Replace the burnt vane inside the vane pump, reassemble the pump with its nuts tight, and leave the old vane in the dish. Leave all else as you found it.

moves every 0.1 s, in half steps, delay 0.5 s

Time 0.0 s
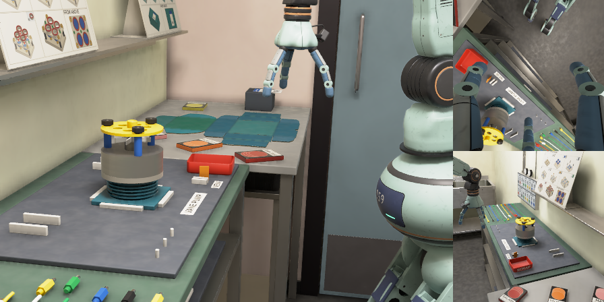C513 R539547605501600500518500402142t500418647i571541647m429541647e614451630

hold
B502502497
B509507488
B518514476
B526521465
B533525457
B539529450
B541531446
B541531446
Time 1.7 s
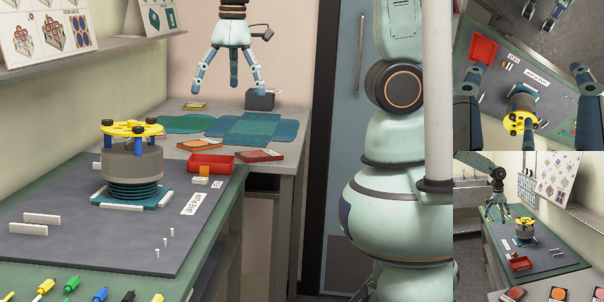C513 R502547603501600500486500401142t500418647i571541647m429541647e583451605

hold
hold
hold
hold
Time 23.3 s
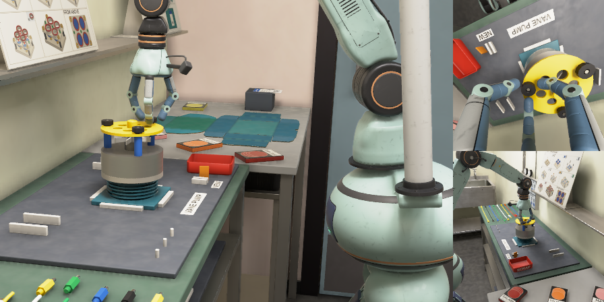C513 R460564599500600500405500470034t500475646i522513646m478513646e538463600

R500500500498618501500
R500500500500618500500
R500500500500618500500
R500500500498618501500
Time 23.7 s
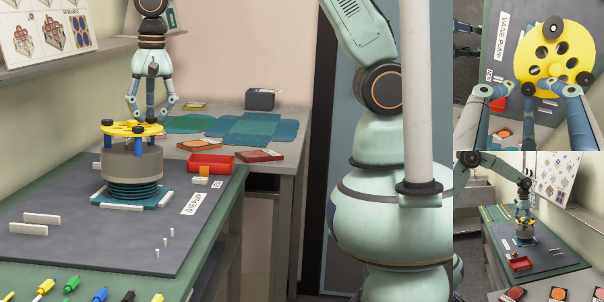C513 R460564599500600500418500557034t500475646i522513646m478513646e538464600

R500500500498616501500
R500500500500620500500
R500500500500620500500
R500500500498618501500
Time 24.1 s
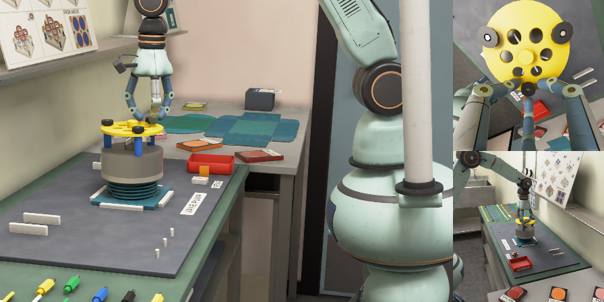C513 R460564599500600500493500600034t500475646i522513646m478513646e538464600

R500500500498610501500
R500500500500570500500
R500500500500524500500
hold
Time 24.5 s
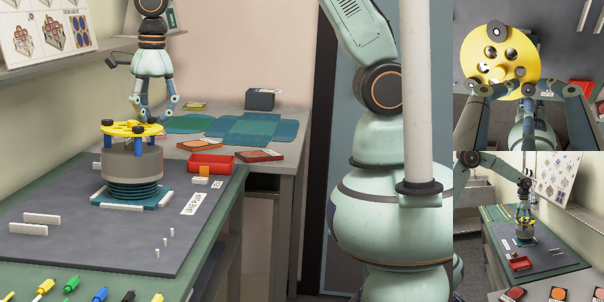C513 R460564599500600500565500576034t500475646i522513646m478513646e538464600

hold
Rt500505500i496498500m503498500
hold
Rt500505500m503498500
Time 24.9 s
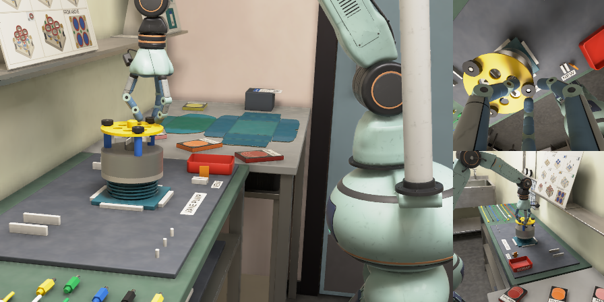C513 R460564599500600500598500521034t500475646i522513646m478513646e538463600

R500500500500498500500t500505500i496498500m504498500
R500500500500494500500t500505500m504498500
R500500500500482500500t500501500i496498500m504498500
R500500500502442499500t500501500i500499500m501499500
R500500500502402499500t500506497i494496497m506496497
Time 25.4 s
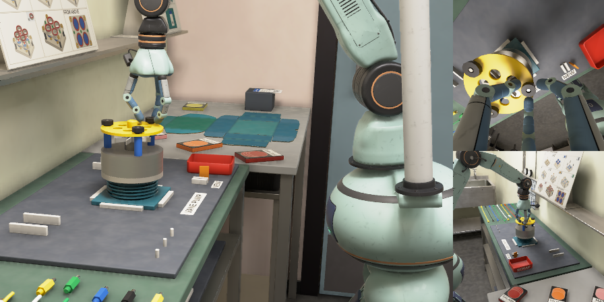C513 R460564599500600500598500522029t500478647i520511646m480512646e538463600

R500500500500384500500t500511495i489493494m512493494
R500500500500382500500t500513494i486491492m516492492
R500498500502382499500
R501498502502380499500i487492493m515493492
